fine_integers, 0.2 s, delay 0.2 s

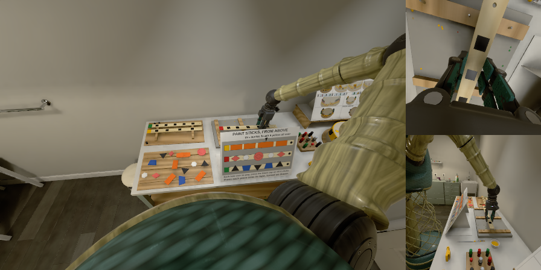R 557 -710 93, 0 1 -100, -91 41 1, 31. Base. Head -27 50. Camera 118 -40 818, 58 -29 -76, -45 -89 0
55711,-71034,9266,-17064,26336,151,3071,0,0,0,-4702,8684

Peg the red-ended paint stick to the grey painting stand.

55313,-73026,9113,-17541,26087,167,2191,-5,1,-4,-4702,8684
